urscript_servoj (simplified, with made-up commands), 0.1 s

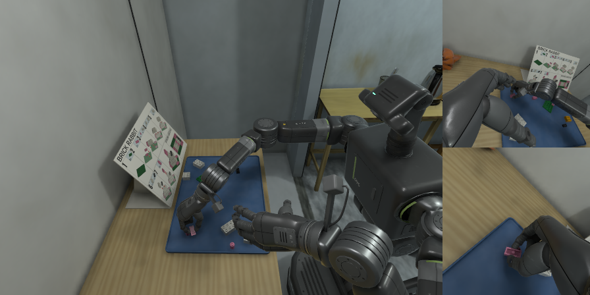R joints 102 9 -90 60 68 -60 48, 701 14 48, -1 9 -100, 98 18 0, 3, tips 15 34 124, 16 60 125, 7 44 65, -10 41 59, -21 41 53. L joints 86 54 -28 109 93 -77 75, 501 167 336, 0 -84 -54, -100 -3 4, 96, tips 15 12 123, 21 -106 124, 4 -106 125, -13 -107 122, -28 -104 102. Torso joints 166. Camera 597 504 789, -3 -78 -62, -99 8 -6
right: servoj([1.7725, 0.1655, -1.5636, 1.0393, 1.1820, -1.0436, 0.8333])
right: rq_move(246)
right: set_thumb([0.015, 0.034, 0.124])
right: set_index([0.016, 0.060, 0.125])
right: set_middle([0.007, 0.044, 0.065])
right: set_ring([-0.010, 0.041, 0.059])
right: set_little([-0.021, 0.041, 0.053])
left: servoj([1.5062, 0.9362, -0.4950, 1.9006, 1.6153, -1.3384, 1.3165])
left: rq_move(0)
left: set_thumb([0.015, 0.012, 0.123])
left: set_index([0.021, -0.106, 0.124])
left: set_middle([0.004, -0.106, 0.125])
left: set_ring([-0.013, -0.107, 0.122])
left: set_little([-0.028, -0.104, 0.102])
set_torso([0.166])

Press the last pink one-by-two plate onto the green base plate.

right: servoj([1.8313, 0.1202, -1.6636, 1.0586, 1.1311, -1.1306, 0.8613])
right: rq_move(255)
right: set_thumb([0.016, 0.040, 0.122])
right: set_index([0.017, 0.056, 0.124])
left: servoj([1.5086, 0.9358, -0.4948, 1.9004, 1.6155, -1.3397, 1.3173])
